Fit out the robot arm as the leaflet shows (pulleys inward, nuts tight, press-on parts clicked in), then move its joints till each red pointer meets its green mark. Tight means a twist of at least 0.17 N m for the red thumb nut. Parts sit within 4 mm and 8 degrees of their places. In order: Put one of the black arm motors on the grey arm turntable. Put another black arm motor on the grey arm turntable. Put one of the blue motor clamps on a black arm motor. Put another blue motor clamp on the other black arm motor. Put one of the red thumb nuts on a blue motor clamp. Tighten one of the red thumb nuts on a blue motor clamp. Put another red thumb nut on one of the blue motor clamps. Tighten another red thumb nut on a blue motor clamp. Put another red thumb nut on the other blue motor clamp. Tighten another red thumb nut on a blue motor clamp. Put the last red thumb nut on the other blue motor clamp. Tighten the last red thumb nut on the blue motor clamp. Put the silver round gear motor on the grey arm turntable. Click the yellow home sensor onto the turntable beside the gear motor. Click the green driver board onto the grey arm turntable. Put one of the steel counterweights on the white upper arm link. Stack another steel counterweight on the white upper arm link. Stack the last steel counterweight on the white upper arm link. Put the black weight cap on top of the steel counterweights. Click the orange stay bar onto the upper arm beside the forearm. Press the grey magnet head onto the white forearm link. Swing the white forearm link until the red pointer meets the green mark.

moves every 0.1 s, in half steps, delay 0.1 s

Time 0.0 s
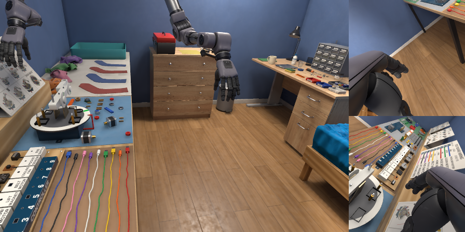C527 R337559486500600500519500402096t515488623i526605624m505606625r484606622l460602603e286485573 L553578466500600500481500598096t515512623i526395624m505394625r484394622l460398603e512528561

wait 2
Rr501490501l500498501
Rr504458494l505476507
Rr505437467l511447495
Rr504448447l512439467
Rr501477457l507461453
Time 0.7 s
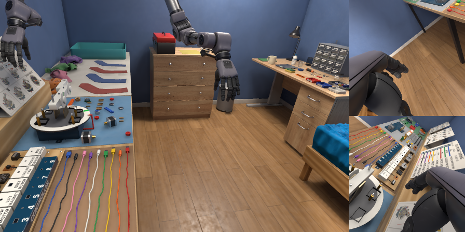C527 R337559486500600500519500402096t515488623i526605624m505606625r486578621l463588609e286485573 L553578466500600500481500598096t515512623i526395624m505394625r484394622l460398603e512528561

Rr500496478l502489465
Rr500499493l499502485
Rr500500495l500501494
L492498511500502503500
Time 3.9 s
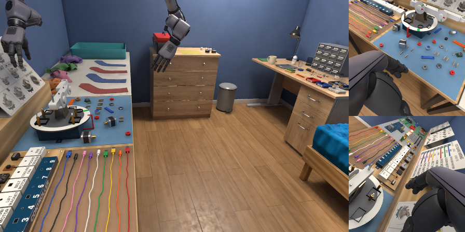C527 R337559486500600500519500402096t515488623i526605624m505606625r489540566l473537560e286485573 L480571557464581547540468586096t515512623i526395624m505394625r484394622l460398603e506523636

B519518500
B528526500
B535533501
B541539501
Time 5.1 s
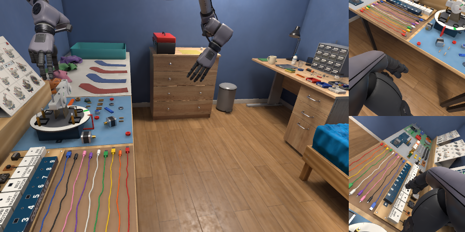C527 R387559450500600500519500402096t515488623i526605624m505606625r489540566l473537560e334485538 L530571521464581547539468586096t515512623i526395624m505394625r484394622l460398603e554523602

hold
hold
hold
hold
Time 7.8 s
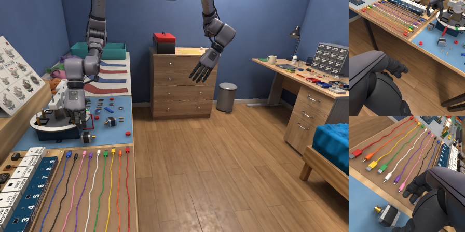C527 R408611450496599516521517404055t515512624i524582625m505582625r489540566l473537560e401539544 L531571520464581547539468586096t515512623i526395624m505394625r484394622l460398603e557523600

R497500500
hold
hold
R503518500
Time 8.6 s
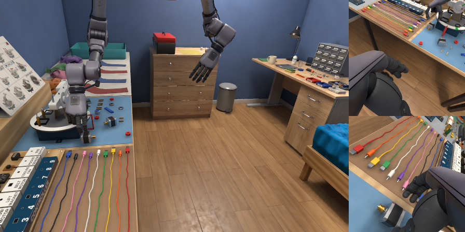C527 R409617450496599517521517404055t515512624i524582625m505582625r489540566l473537560e403540542 L532571520464581547539468586096t515512623i526395624m505394625r484394622l460398603e557523600

hold
R500500500
hold
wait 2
R500516500
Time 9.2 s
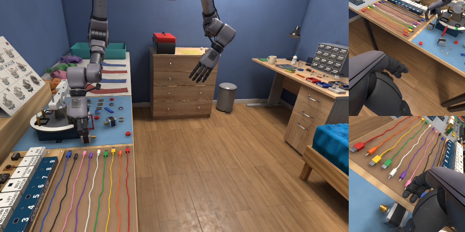C527 R409619450496599516521517404055t515512624i524582625m505582625r489540566l473537560e404540541 L531571520464581547539468586096t515512623i526395624m505394625r484394622l460398603e557523600

R500532500502502501500
R500536500
R500534500
R500526500
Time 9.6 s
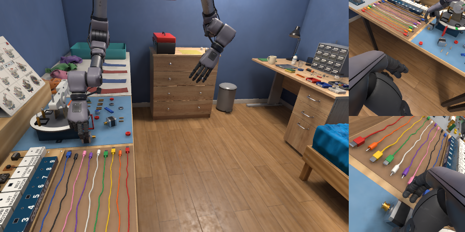C527 R409625450496598517520518404055t515512624i524582625m505582625r489540566l473537560e406540539 L532571520464581547539468586096t515512623i526395624m505394625r484394622l460398603e557523600

R501518498
R500510500
hold
hold
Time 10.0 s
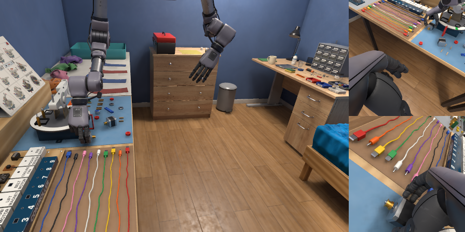C527 R409629450496598517520518404055t515512624i524582625m505582625r489540566l473537560e407541537 L531571520464581547539468586096t515512623i526395624m505394625r484394622l460398603e557523600

Rt500504500i500497500m500496500
Rt500505500i500495500m500495500
Rt500505500m500495500
Rt500504500i500495500m500495500
Rt500504500i500495500m500495500
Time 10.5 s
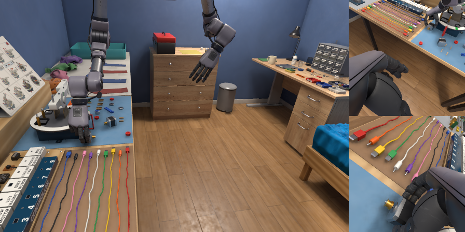C527 R409629450496598517520517404048t515515624i523579625m505578625r489540566l473537560e407541537 L531571520464581547539468586096t515512623i526395624m505394625r484394622l460398603e557523600

Rt500504500i500495500m500495500
Rt500504500i500495500m500499500
Rt500505499i500497499m500497499
Rt501516497i499493498m500492497r500500498l500500498
Rt502526493i499488497m500487496r500500497
Rt502528492i499486497m500486495l500500497
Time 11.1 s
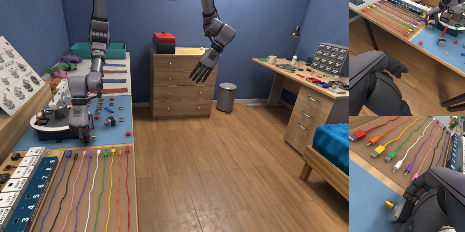C527 R409629450496598517520517404039t515519624i523573625m505574625r489540566l473537559e407541537 L531571520464581547539468586096t515512623i526395624m505394625r484394622l460398603e557523600

R500500500t502528492i499485497m500485495r500500497
Rr500500497l500500498
Rl500500498
Rr500500497l500500498
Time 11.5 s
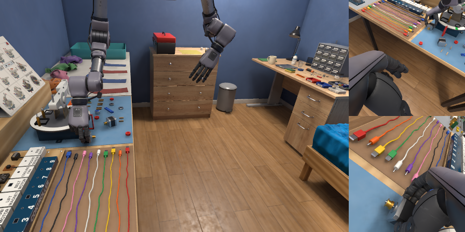C527 R409629450496598517520517404037t515521624i523573625m505573625r489540562l473537556e407541537 L531571520464581547539468586096t515512623i526395624m505394625r484394622l460398603e557523600

R500488500
R500466500t503528492r500501497l500501498
R503456500500492500500
R508460499500478500500
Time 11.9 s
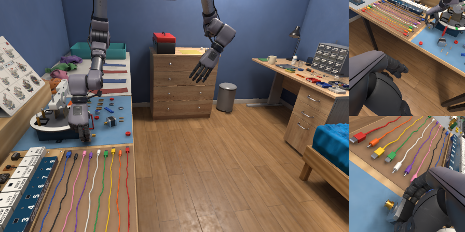C527 R409626451496598517520518404037t514521624i523573625m505573625r488540558l473538554e406541539 L531571521464581547539468586096t515512623i526395624m505394625r484394622l460398603e557523600

R514476501501460498500r500501499l500501498
R520498503501444498500
R524512505500436500500
R524516505501436498500r500501499l500501499
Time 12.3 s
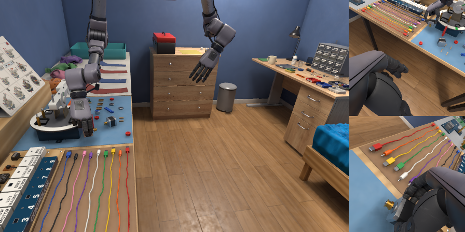C527 R412621451491598516546518413037t515521624i523573625m505573625r488542557l473539552e404540538 L531571520464581547539468586096t515512623i526395624m505394625r484394622l460398603e557523600

R520516503501448498500
R513518500498466499500
R507520500501482498500
R502522501501494498500
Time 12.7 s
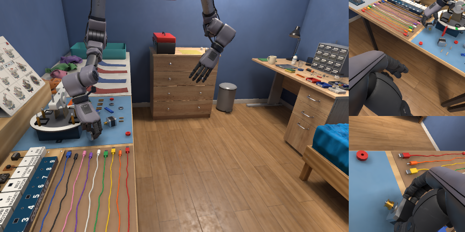C527 R416626452486599511576517437037t515521624i523573625m505573625r488543556l472540551e404540533 L531571520464581547539468586096t515512623i526395624m505394625r484394622l460398603e557523600

R500518500500498500500
hold
hold
hold
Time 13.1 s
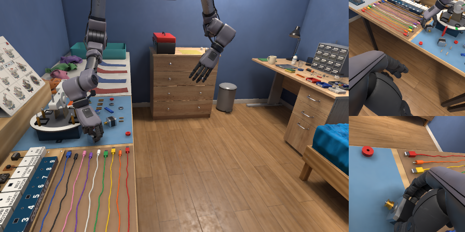C527 R416629452486598511578517440037t515521624i523573625m505573625r488543556l472540551e405540530 L531571520464581547539468586096t515512623i526395624m505394625r484394622l460398603e557523600

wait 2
R500502500t502514497i499493498m500493498
Rt501500500i500499500m500499500
Rt500499500i500501500m500501500
hold
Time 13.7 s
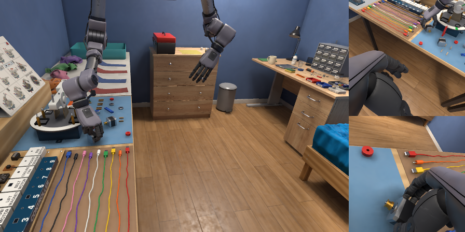C527 R416629452486598511578517440040t515518624i523573625m505573625r488543556l472540551e405540530 L531571520464581547539468586096t515512623i526395624m505394625r484394622l460398603e557523600

Rt500501500i500501500m500501500
Rt500500499i500502500m500501500
Rt500496500i501505500m500505500
Rt500494500i501507500m500508500r500498505l500499504
Ri500504500m500505500r500497506
Rt500498500i500502500r500497507l500499504
R501488498r500499505l500499504
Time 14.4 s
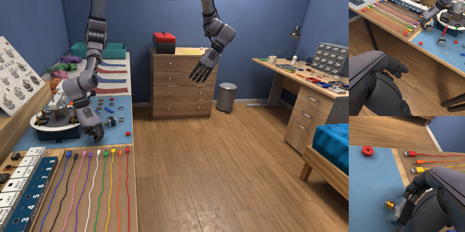C527 R416630452486598511578517440053t515513624i524580625m505581625r489541560l473539554e405540530 L531571520464581547539468586096t515512623i526395624m505394625r484394622l460398603e557523600

R501468498r500500504l500499504
R499458502t500501500
R497458500l500499502
R498468499
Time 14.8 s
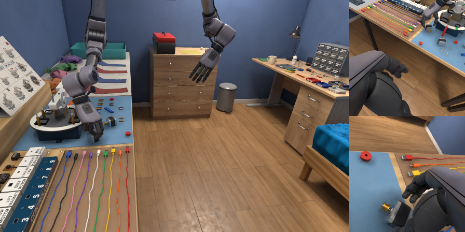C527 R417625452486598511578517440053t515513624i524580625m505581625r489540565l473538558e404540533 L531571520464581547539468586096t515512623i526395624m505394625r484394622l460398603e557523600

R500486500
hold
hold
hold
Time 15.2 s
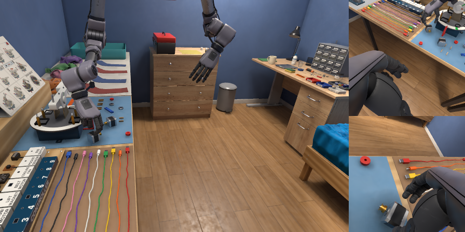C527 R416620452486598511578518440052t515513624i524580625m505581625r489540566l473537559e402540534 L531571520464581547539468586096t515512623i526395624m505394625r484394622l460398603e557523600

hold
hold
R501500498
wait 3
R498498499500518503500t500498500i500501500m500501500
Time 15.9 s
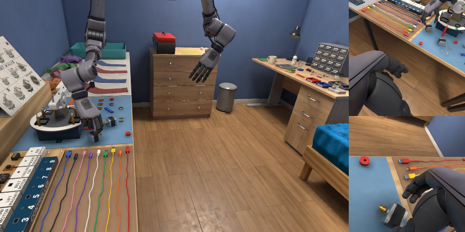C527 R416620452486598511578517440052t515513624i524580625m505581625r489540566l473537559e403540534 L531571520464581547539468586096t515512623i526395624m505394625r484394622l460398603e557523600

R496496499499538504500
R497496498500554507500i500501500
R497496498500564510500i500501500
R502496497500568510500
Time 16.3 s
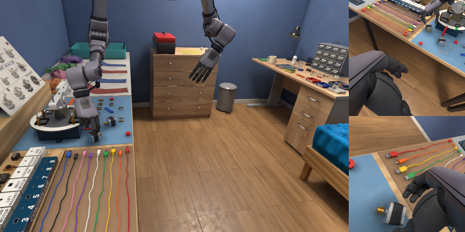C527 R416619451487598516554521419055t515512624i524581625m505582625r489540566l473537559e406540538 L531571520464581547539468586096t515512623i526395624m505394625r484394622l460398603e557523600

R502498497500566510500
R500500497502568511500
R501500498503568510500
R500500497503568510500
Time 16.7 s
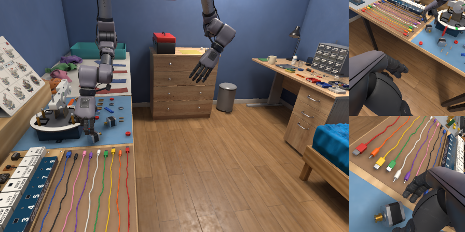C527 R416618451490597523506524403055t515512624i524582625m505582625r489540566l473537559e415541540 L531571520464581547539468586096t515512623i526395624m505394625r484394622l460398603e557523600

R498502496504568511500
R500504497506568509500
R500504497505564506500
R498504499505550506500
